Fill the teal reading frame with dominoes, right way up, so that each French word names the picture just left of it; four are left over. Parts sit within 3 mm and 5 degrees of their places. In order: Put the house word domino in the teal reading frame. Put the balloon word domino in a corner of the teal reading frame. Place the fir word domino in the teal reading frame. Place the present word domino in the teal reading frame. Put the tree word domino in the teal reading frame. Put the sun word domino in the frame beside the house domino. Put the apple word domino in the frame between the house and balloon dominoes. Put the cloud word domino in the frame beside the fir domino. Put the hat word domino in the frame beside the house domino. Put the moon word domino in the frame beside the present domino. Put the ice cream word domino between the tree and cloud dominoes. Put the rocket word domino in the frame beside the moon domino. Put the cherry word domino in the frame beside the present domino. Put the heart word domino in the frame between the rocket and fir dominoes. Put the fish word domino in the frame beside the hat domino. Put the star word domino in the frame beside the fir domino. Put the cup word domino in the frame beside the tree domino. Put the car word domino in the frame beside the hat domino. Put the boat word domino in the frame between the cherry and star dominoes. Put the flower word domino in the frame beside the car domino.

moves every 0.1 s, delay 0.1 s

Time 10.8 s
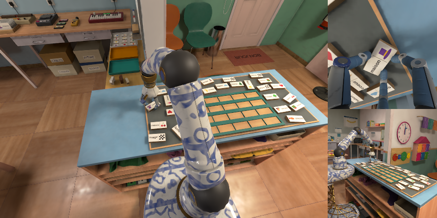C552 R484661385501600500436500577046t500464647i522517644m477517644e510555321

R501485500500501500500
R503482499500504500500i498490498m501491498
R506481499499509500500
R512483498499517500500
R518487497500526500500i499490498
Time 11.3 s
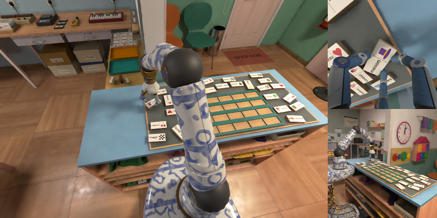C552 R485652385500600499444501583046t500464647i522517645m477517644e512552318

R523492496500533500500m501491499
R525496495500536500500
R526500495500537499500
R526500495500538499500i500490499m500491499
R527500495499538500500
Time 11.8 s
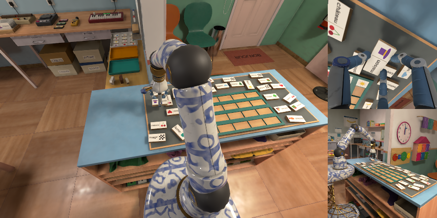C552 R498650383500600500503500600046t500463647i522516645m477516645e514548313

R527499496500538500500
R526499495500538499500i501490498m499490499
R526500495499538499500
R526500495500538500500
R527500495500538500500
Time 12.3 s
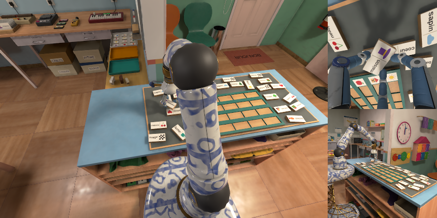C552 R513650380500600500572500569046t500463647i523515645m476516645e516545310

R526499495500538500500
R526500496500538499500
R526500496500537499500
R525500495499537500500
R526499495499538500500
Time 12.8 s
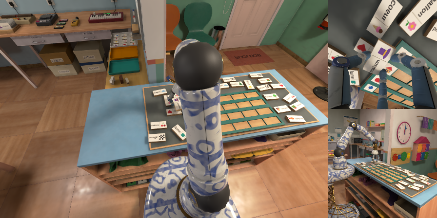C552 R526650378500600500599500513046t500463647i523515644m476516645e517544309

R526500495500538499500
R526500495500538499500
R526500495500538500500
R527500495500538500500
R526500495500538499500
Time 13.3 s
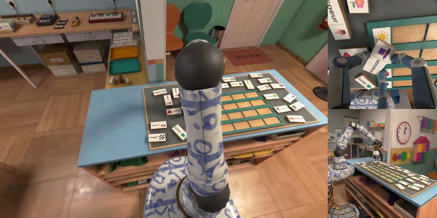C552 R540650375499600500584500446046t500463647i523515644m476516645e518544309

R526502495499538499500
R526504495499537500500
R524506496500534500500
R519508496500529500500
R513507497500520499500
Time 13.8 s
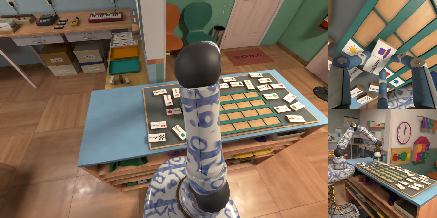C552 R553652372499600499532500405046t500463647i523515644m476516645e518547313

R508506498500511499500
R504503499500505500500
hold
R500500500i502491500m499491499
hold
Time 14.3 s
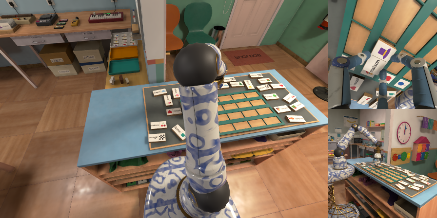C552 R556654371499600499517499401046t500463647i523515644m476516645e518548315

hold
R500503499
R501506498
R501508498
R500509499500499500500
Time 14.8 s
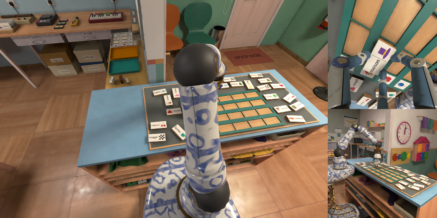C552 R556656371499600499517499401046t500463647i523515645m476516645e518548315

R499508500
R500506500
R500503500
R500501500
hold
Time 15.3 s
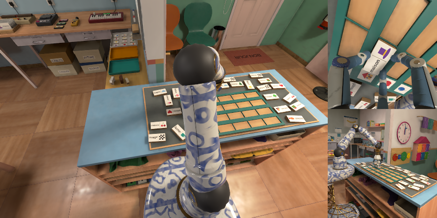C552 R556659371500600499518500402046t500463647i523516645m476516645e518549317

hold
R500500500t500508498i500496499m500496499
Rt500501500i499500500m501500500
Rt500499500i501500500m499500500
Rt500498500i502500500m498500500
Rt500498500i503500500m497500500
R500499500t500498500i504501500m496501500
R500497500t500495500i511504501m490504501
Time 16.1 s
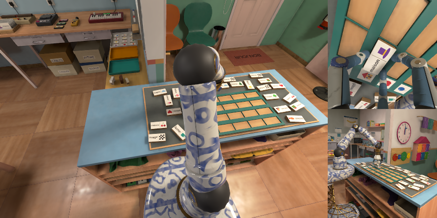C552 R556659371500600499518500402052t500459647i525517645m474517645e518549317

R500495500
R500491500t500499500
R499487501500499500500t500502500
R496485505500494500500t500503500
R492486511500489500500
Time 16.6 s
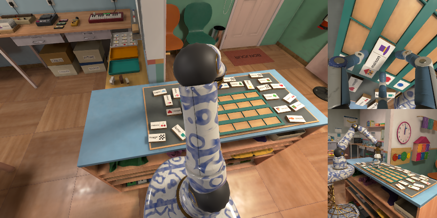C552 R555653372500600499521500402066t500458647i534521646m466521646e518548314

R485489518500481500500
R480493524500474500500
R477496528500469501500
R475499530500468501500
R474500530501467500500
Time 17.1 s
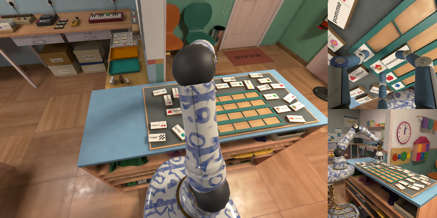C552 R543650386500600499568499427065t500459647i535521646m466521646e517551318

R474501530501467500500
R475500530501467501500
R475501531501467501500
R475504530501467501500
R476508529501468500500
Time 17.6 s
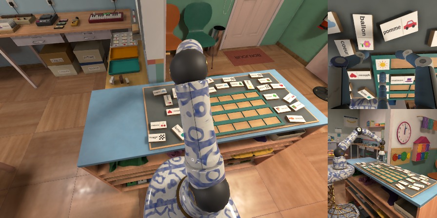C552 R531651401500600499597500474065t500459647i535521646m466521646e516559327

R479510525501473500500
R483510520501478501500
R489508512501486501500
R495506506501493501500
hold
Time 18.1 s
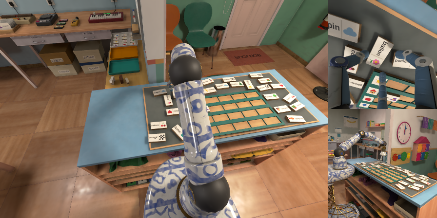C552 R524655410500600500600500509065t500459647i535521646m466521646e516566334

hold
R500500500500500500500
hold
hold
R501503500
R501508500
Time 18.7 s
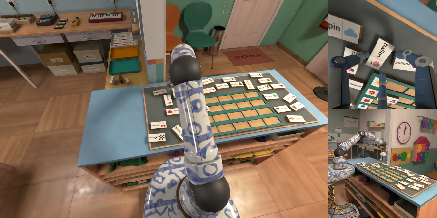C552 R524656410500600500600500509065t500459647i535521646m466521646e516566334

R500510500500499500500
R500510500
R500508500
R500506499
R500504499
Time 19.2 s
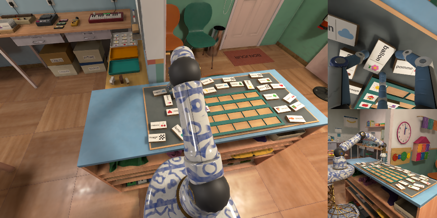C552 R524661410500600500599500510065t500459647i535521646m466521646e516568335

hold
hold
hold
Rt500506500i496497501m504497501
Rt500512500i491494501m509494501
Rt500512500i490494500m510494500
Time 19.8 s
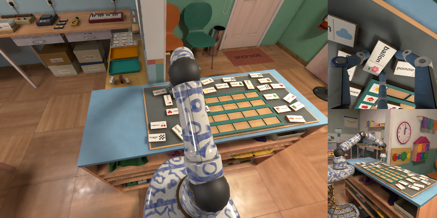C552 R524661410500600500599500510058t500463647i532519647m468519647e516568335

Rt500502499i498498499m502498499
Rt500506497i495495497m504495497
Rt500510496i491492496m509492496
Rt500512496i490491496m510491496
Rt500514497i488491496m512491496
